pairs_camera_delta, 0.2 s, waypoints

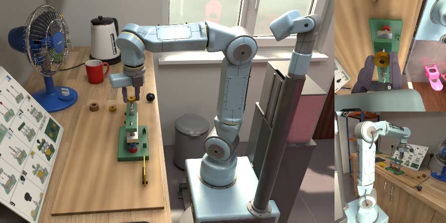R -106 -49 986, -1 84 55, 94 -18 29, 29. Base. Camera 664, 1 -84 -54

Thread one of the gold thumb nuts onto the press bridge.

position x=+0 y=+4 z=+3 grip=-10 | base forward=+0 left=+0 turn_left=+0.0
